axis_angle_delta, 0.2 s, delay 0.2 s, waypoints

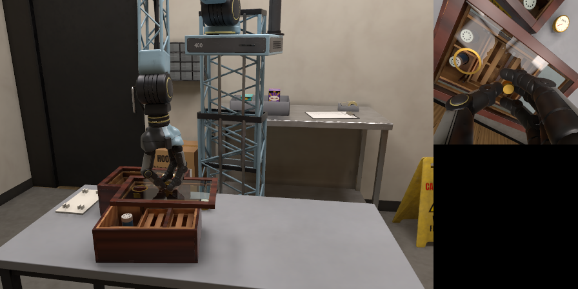R 685 54 1000, -5 5 -100, -75 66 7, 18, tips 0 -17 175, 30 -2 174, 0 24 179, -30 0 174. Base. Camera 1521 530 1394, -90 -34 -28, -35 94 0

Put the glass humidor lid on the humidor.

position: 2.2 -2.9 -0.9; rotation: -0.30 -0.32 -0.90 3.8; gripper: 0.3; thumb: 0.0 1.3 -0.6; index: 0.0 0.1 0.0; middle: 0.0 -2.0 -0.7; ring: 0.0 0.0 0.0
base: 0.0 0.0 0.0
